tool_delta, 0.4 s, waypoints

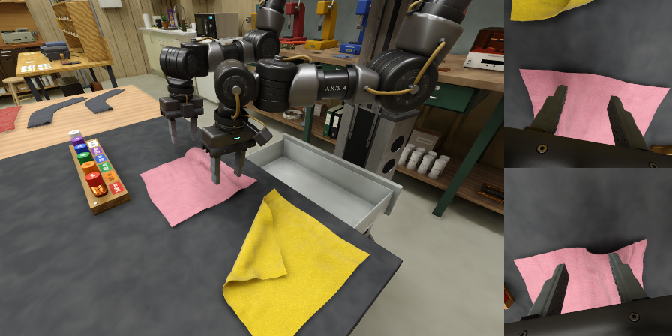R -212 318 622, -11 99 -9, 79 14 60, 50. L -65 319 432, -14 99 -1, -79 -12 -61, 50. Base. Camera 1189, -1 57 82, 100 2 0

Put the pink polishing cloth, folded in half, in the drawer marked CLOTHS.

R485482547485501504500 L491527548513508503500 B500500500
